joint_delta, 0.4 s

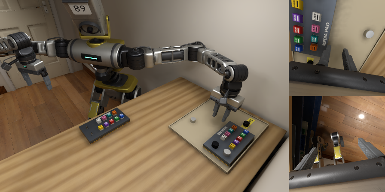R joints 102 52 -74 129 -68 105 -99, 306 -175 138, 0 0 -100, 0 -100 0, 110. L joints 81 117 -76 88 -85 96 -58, 177 646 68, 0 -1 -100, -51 -86 1, 31. Torso joints 266. Base. Camera 775 509 563, -76 -26 -59, -32 95 0

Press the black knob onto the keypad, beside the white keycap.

R496501497503495497500500 L503405509169439508257500 T503
